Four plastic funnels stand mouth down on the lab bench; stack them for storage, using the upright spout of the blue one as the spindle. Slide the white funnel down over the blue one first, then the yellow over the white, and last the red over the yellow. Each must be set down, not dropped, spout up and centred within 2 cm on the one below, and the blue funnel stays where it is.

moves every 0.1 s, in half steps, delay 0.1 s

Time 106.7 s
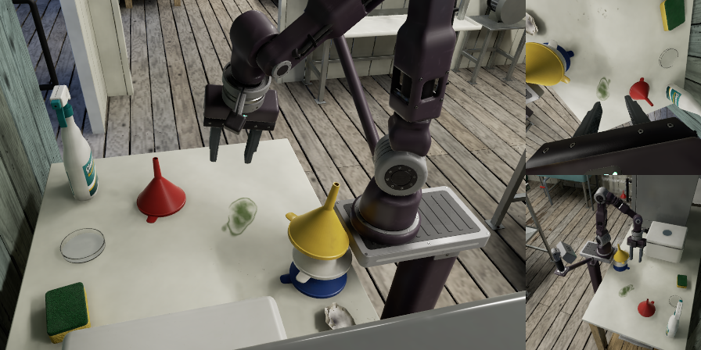C537 R485617414482594530403488481050e552525399

R413542578513450501500
R413542576515450501500
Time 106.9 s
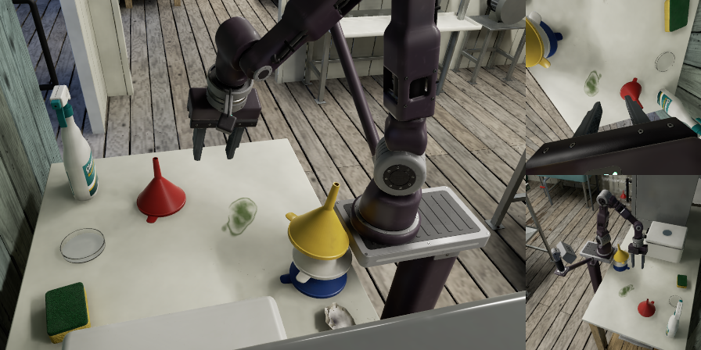C537 R476621422478593530407489465050e545526402

R412544574515452501500
R412544574515452501500
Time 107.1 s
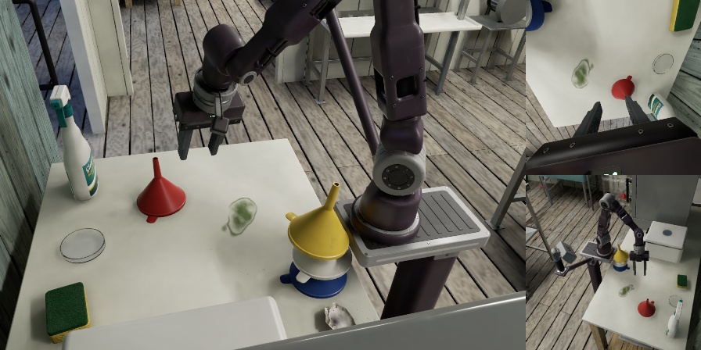C537 R468625429473591531414492450050e538528406

R414544573517454502500
R417542569517456502500
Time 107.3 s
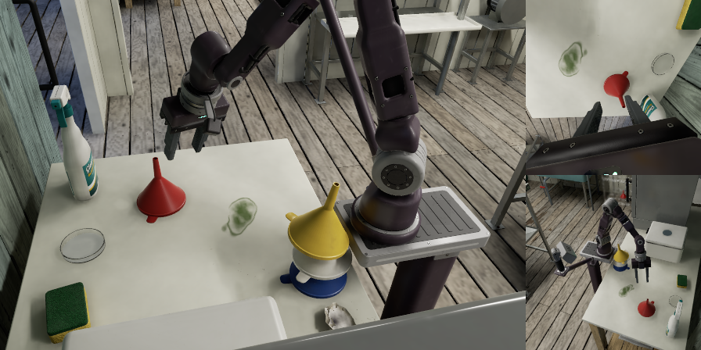C537 R462628434470590530421494439050e534529408

R434534552515464501500
R452522534511474502500
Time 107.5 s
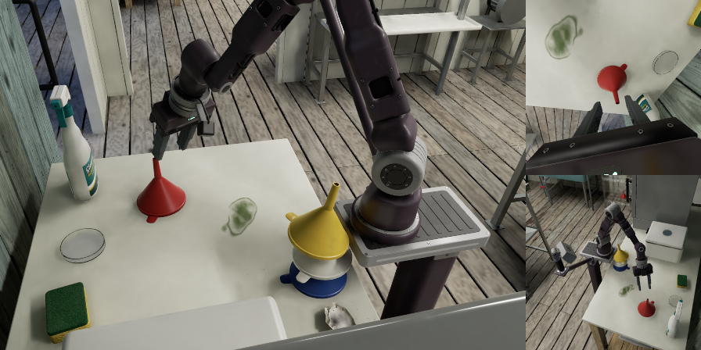C537 R452634442465589530432498427050e524534413

R474510519507486503500
R487504507502494501500
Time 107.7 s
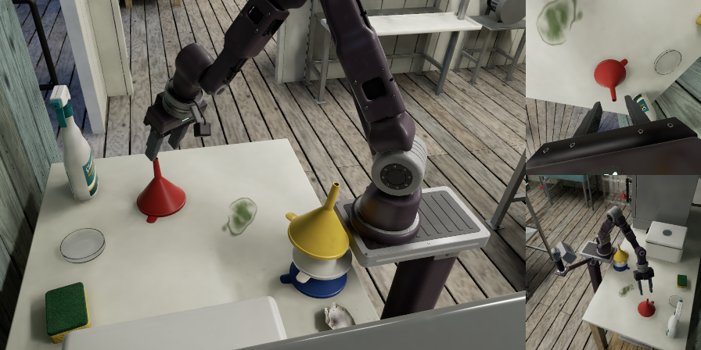C537 R449635444463588531436500423050e522536414

R496500501
hold
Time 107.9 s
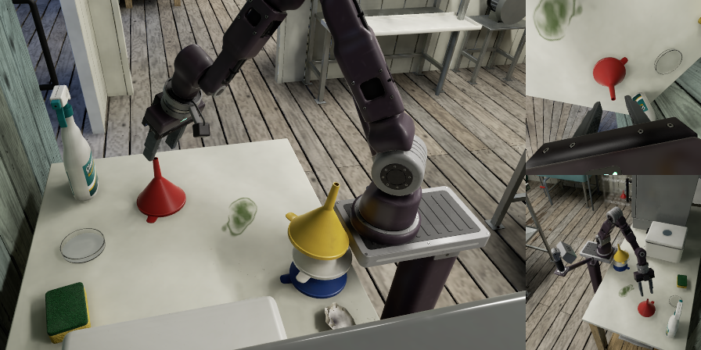C537 R449635444462587530437500423050e522536415

hold
R495512503
R490528509
